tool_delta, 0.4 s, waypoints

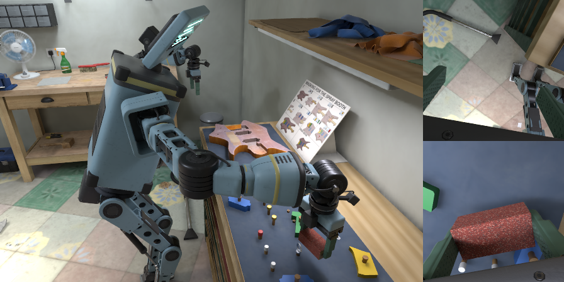R 271 620 591, 0 100 0, 43 0 -90, 79. L -102 520 1633, 1 100 0, 31 0 -95, 110. Base. Camera 711, -1 46 89, 100 2 0

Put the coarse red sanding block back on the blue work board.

R492546535499500522490 L500500500 B500500500
